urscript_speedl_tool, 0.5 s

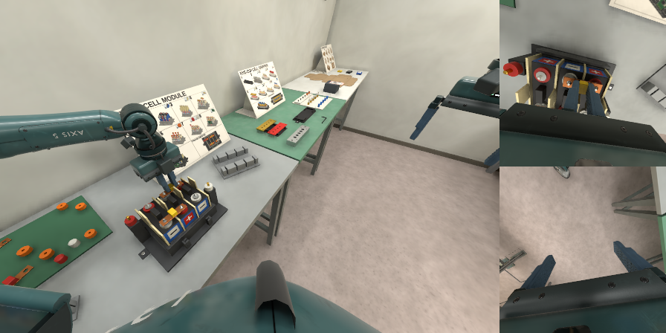R 427 198 296, 1 100 -1, -63 1 78, 110. L -240 372 341, 1 100 1, 58 -1 82, 15. Base. Camera 495, 0 66 75, 100 0 0

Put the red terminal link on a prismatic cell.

speedl(in_tool([0.000, 0.000, 0.000, 0.00, 0.00, 0.00]), a=5) # right
rq_move(0) # right
speedl(in_tool([0.000, -0.003, -0.015, 0.00, 0.00, 0.00]), a=5) # left
rq_move(186) # left
set_base([0.000, 0.000, 0.000])
